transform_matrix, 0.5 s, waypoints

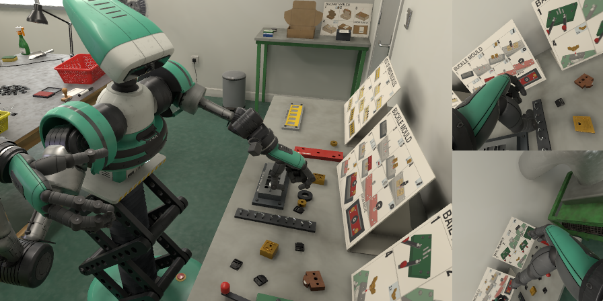R 372 -435 406, 70 70 -15, 64 -71 -31, 96, tips 15 -12 123, 21 106 124, 4 106 125, -13 107 122, -28 104 102. L 571 2 149, 14 -5 -99, -93 -35 -11, 20, tips 16 -21 106, 17 -70 107, 6 -44 74, -10 -40 66, -21 -39 59. Base. Camera 742 -763 731, -37 78 -51, 90 43 -1
right matrix: 0.319 0.637 0.702 0.372 -0.125 -0.705 0.698 -0.435 0.940 -0.310 -0.145 0.406; gripper: 0.096; thumb: 0.015 -0.012 0.123; index: 0.021 0.106 0.124; middle: 0.004 0.106 0.125; ring: -0.013 0.107 0.122; little: -0.028 0.104 0.102
left matrix: 0.338 -0.931 0.136 0.571 -0.936 -0.347 -0.051 0.002 0.094 -0.110 -0.989 0.149; gripper: 0.020; thumb: 0.016 -0.021 0.106; index: 0.017 -0.070 0.107; middle: 0.006 -0.044 0.074; ring: -0.010 -0.040 0.066; little: -0.021 -0.039 0.059
base: 0.000 0.000 0.000

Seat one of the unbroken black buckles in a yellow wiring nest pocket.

right matrix: 0.315 0.638 0.702 0.372 -0.124 -0.706 0.697 -0.434 0.941 -0.307 -0.143 0.406
left matrix: 0.300 -0.954 0.015 0.613 -0.954 -0.300 -0.002 -0.036 0.007 -0.014 -1.000 0.062; thumb: 0.016 -0.023 0.107; index: 0.017 -0.071 0.107; middle: 0.006 -0.044 0.075; little: -0.021 -0.040 0.059
